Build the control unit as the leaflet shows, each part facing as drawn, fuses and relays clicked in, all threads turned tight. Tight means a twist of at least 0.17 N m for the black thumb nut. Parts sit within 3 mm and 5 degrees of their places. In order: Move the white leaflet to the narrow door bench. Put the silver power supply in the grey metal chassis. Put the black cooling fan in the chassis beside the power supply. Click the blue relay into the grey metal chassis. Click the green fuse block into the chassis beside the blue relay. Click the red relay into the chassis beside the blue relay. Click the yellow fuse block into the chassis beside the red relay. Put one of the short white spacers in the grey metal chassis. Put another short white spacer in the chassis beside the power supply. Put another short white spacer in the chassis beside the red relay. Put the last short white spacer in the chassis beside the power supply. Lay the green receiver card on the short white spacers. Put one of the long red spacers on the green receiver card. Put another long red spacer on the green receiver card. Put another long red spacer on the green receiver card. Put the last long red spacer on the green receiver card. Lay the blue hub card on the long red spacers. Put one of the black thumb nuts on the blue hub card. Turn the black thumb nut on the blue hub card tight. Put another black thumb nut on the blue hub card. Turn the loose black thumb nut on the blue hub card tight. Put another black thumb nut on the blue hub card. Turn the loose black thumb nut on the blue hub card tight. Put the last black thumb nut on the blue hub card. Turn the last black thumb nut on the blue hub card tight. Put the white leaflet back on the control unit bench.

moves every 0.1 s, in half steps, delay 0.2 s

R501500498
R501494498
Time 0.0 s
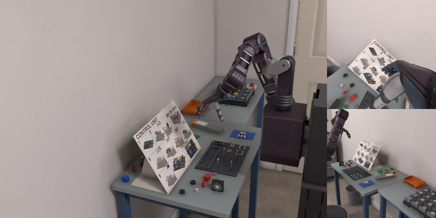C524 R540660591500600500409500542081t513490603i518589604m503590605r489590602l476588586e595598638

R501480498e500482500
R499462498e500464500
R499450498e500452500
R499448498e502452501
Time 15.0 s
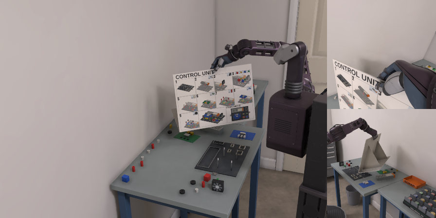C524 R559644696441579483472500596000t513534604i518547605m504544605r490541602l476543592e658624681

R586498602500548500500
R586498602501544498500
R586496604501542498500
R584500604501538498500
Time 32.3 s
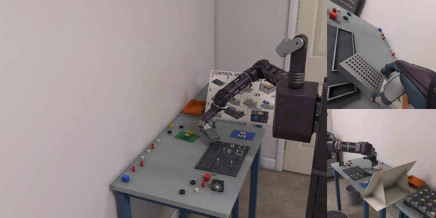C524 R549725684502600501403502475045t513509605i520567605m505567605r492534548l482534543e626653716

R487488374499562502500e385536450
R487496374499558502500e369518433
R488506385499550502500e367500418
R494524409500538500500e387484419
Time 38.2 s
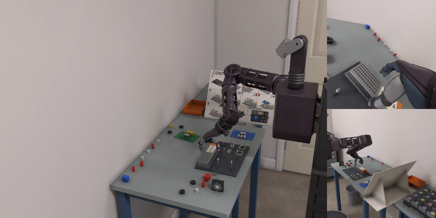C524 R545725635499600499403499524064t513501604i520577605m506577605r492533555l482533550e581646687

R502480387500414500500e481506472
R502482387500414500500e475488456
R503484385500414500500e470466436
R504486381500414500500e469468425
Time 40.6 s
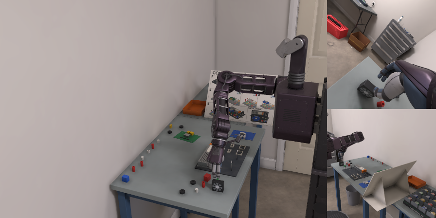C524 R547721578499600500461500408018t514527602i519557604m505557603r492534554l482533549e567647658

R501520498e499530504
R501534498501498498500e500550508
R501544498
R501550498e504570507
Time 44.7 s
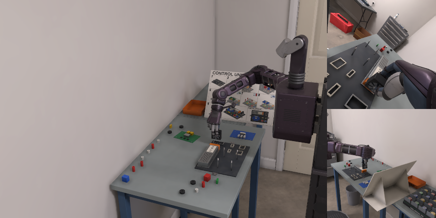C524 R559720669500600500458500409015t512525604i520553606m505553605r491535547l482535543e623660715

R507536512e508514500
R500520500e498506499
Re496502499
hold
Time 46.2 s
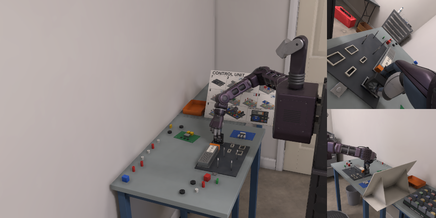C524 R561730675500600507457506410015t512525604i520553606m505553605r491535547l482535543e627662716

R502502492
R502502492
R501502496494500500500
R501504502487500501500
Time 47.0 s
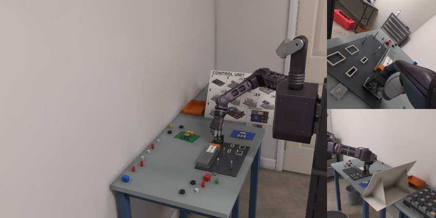C524 R562732675500600500457500410015t512525604i520553606m505553605r491535547l482535543e628664716

hold
R501500498500500500500
R501500498
hold
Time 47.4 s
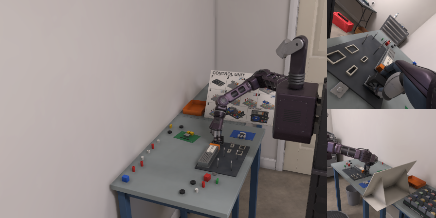C524 R562734675500600497457498410015t512525604i520553606m505553605r491535547l482535543e628666715

hold
Rt500508498i499496499m500496498
Rt500501500i500500501m500499500
Rt500498500i500502500m500502500
Rt500496500i500504500m500504500
Rt500490500i500511499m500510500r500500501l500500501
Rt501491500m500509500r501498503l500499503
Rt501495500i500506500r500499505
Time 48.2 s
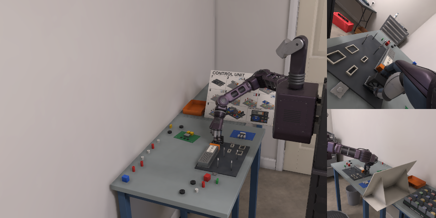C524 R562734675500600497457497410022t512522604i520556606m505556605r491535547l482535543e628666715

Ri500501500m500501500r500499503l501498503
Rr500500502l501499503
Rr500500502l501499502
hold
Rr500500502l500500502
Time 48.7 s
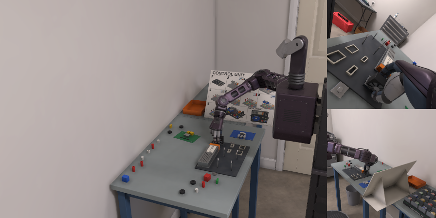C524 R562734676500600497457497410036t513515604i520564606m505564606r492534552l482533548e628666715

R501490498r500500502
R501474498
R495450505500506500500r500500501
R485428517500514500500
R465424536502526501500
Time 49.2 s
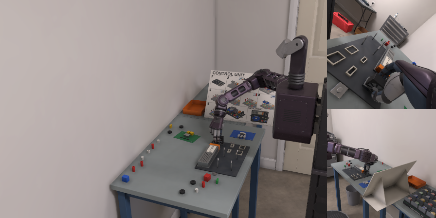C524 R562732676500600497457497410036t513515604i520564605m505563606r492534555l482533550e629665716

R447436556504536499500e489464501
R447464558504536499500
R460492541502524499500
R480508521502514501500
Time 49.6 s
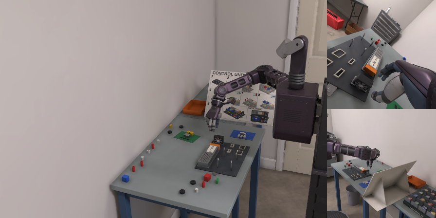C524 R556718682500600498443498418036t513515604i520564605m505563606r492534555l482533550e629659716

R492508508502506501500
hold
hold
hold
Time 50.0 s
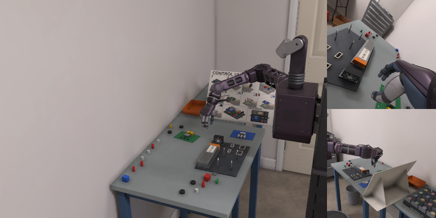C524 R550718689500600500433500426036t513515604i520564605m505563606r492534555l482533550e627658716

B501500503
B503500510
B506500522
B509500534
B512499544
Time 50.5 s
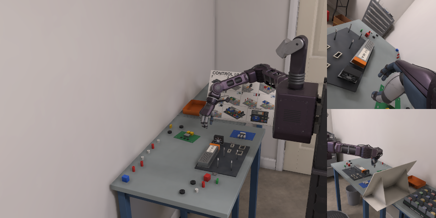C524 R549718688500600500434500425036t513515604i520564605m505563606r492534555l482533550e625658716

B515499553
B517500561
B519500569
B520500574
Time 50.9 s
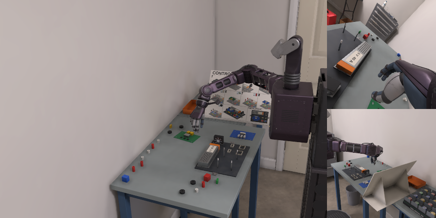C524 R533718678500600500444500417036t513515604i520564605m505563606r492534555l482533550e606658715

B521500577
B521501578
B522501579
B521500577
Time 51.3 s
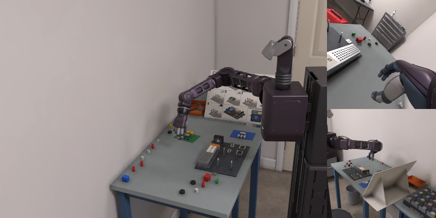C524 R510718656500600500463500407036t513515604i520564605m505563606r492534555l482533550e573658708

B520500574
B518500569
B517500562
B515500553
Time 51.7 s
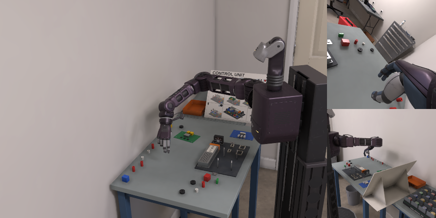C524 R492718628500600500485500401036t513515604i520564605m505563606r492534555l482533550e541658693

B512500542
B509499532
B505499522
B502500510
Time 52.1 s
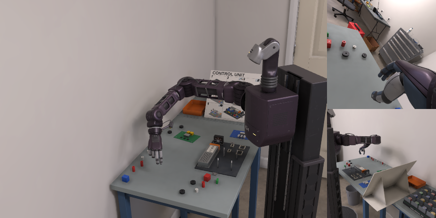C524 R482718605500600500502500400036t513515604i520564605m505563606r492534555l482533550e521658678

hold
hold
hold
hold
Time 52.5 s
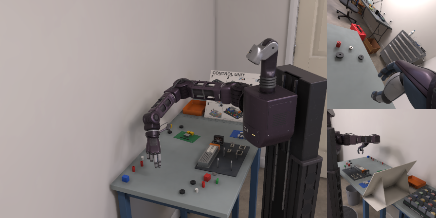C524 R481718600500600500506500400036t513515604i520564605m505563606r492534555l482533550e516658674

R484500500500506500500
R462502502500514500500
R429508503500528500500
R401512506500542500500
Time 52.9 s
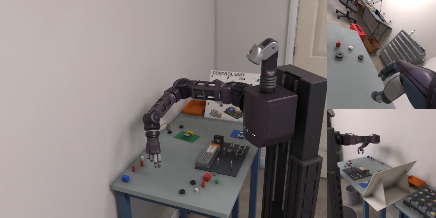C524 R480718600500600500504500400036t513515604i520564605m505563606r492534555l482533550e516658674

R386516508502554501500
R384518508501556502500e474506449
R399520506501550502500e477510448
R420522503499538502500e480514451
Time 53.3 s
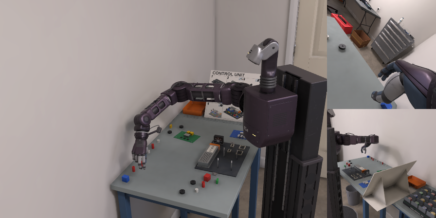C524 R463720601501600500479500402036t513515604i520564605m505563606r492534555l482533550e513661667

R449524503499526502500
R472526503501516502500
R490516499
hold
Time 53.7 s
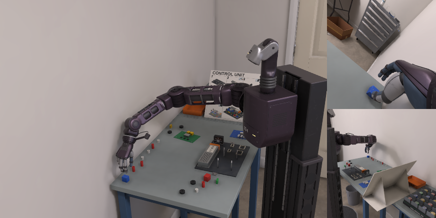C524 R446725602501600500453500412036t513515604i520564605m505563606r492534555l482533550e509663658

hold
hold
R498506501
R493518504
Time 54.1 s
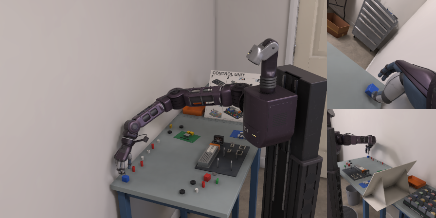C524 R444727602500600500451500413036t513515604i520564605m505563606r492534555l482533550e508664656

R490536506
R493546504
R498542501
R500530500
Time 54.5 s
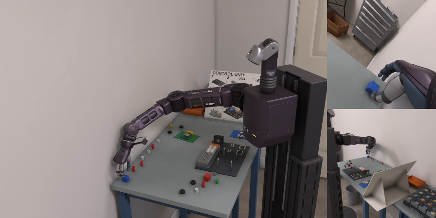C524 R442732603500600500451500413036t513515604i520564605m505563606r492534555l482533550e508667654

hold
R502504499
hold
hold
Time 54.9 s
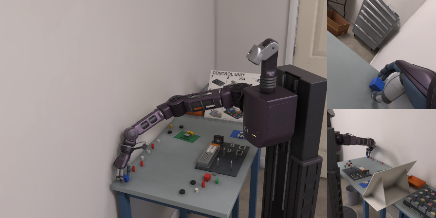C524 R442738604500600500451500413036t513515604i520564605m505563606r492534555l482533550e508672651

Rt500505500i500494500m500494500
hold
Rt500505500i500494500m500494500
Rt500504500i500494500m500494500
Rt500504500i500494500m500494500
Rt500504500i500494500m500494500
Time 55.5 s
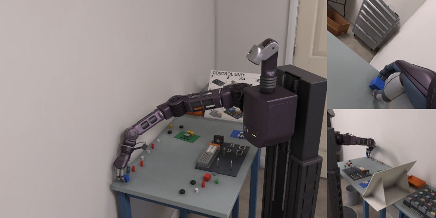C524 R442738604500600500451500413026t513520604i520558606m505558606r492534555l482533550e508672651

Rt500499500i500494500m500499500
Rt500504499i500498499m500498498
Rt501510497i499497498m500496497r500500498l500500498
Rt501512497l501500498
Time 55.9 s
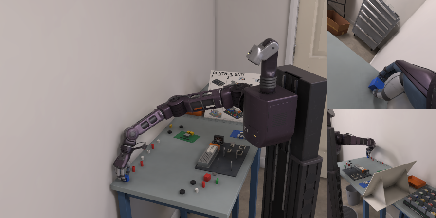C524 R442738604500600500451500413020t513521605i520553606m505553606r492534555l482533550e508672651

R504488499500498500500i499496499m500495499r500500497
R506468500500494500500l501501498
R531450500500480500500r500500498
R570440503500460500500r500500498l500500498e517460565
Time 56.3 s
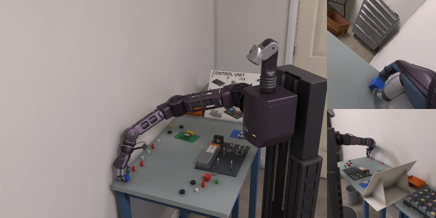C524 R442737604500600500451500413018t513522604i520553605m505553605r492534553l483533548e508671651

R606442508500440500500e526462580
R626452510500426500500m500495498r500500498l500500498e529474574
R633464507499416498500e529484560
R631472507499414498500r500500498l500501498
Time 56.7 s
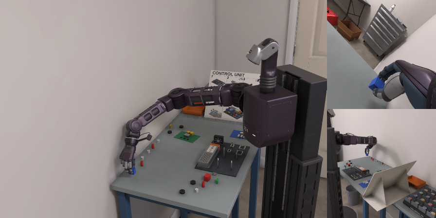C524 R453727605499600501473500404018t513522604i520553606m505553606r492534551l482533546e511665662

R633474507499412498500
R634474510501412498500
R636474510501416498500r500501499l500501499e517488528
R635474508501422498500e515486523
